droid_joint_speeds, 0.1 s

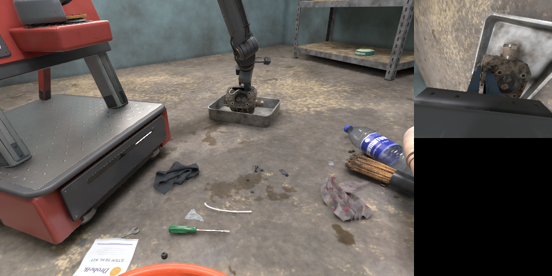R joints -57 67 90 101 24 -42, 487 671 120, -11 58 -81, 3 -81 -59, 14. Torso joints 102. Camera 780 -487 509, -36 80 -47, 92 38 -7

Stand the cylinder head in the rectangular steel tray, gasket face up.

[-0.08, 0.07, -0.43, -1.97, 0.03, 1.75, 1.00, 0.000]
